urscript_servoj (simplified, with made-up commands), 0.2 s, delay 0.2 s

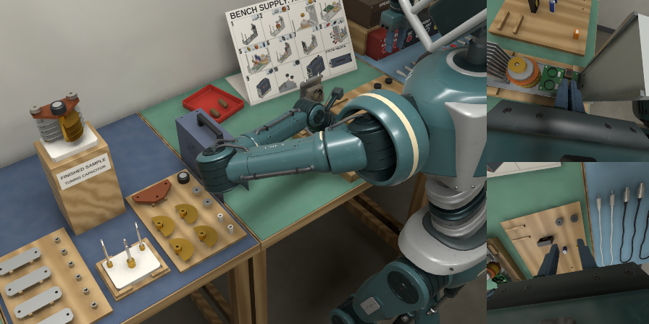R joints 90 58 -87 91 -90 92 -147, 494 -333 157, 0 0 -100, 0 -100 0, 35. L joints 66 49 -90 129 75 -44 -13, 316 19 80, 0 -68 -73, -100 -1 0, 4. Torso joints 451. Base. Camera -459 839 1001, 63 -40 -67, -57 -82 -4
right: servoj([1.5646, 1.0091, -1.5218, 1.5866, -1.5697, 1.6126, -2.5604])
right: rq_move(173)
left: servoj([1.1467, 0.8616, -1.5703, 2.2506, 1.3122, -0.7637, -0.2324])
left: rq_move(246)
set_torso([0.451])
set_base([0.000, 0.000, 0.0000])

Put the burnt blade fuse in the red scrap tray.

left: servoj([1.1632, 0.8640, -1.5576, 2.2633, 1.3292, -0.7795, -0.2215])
left: rq_move(255)
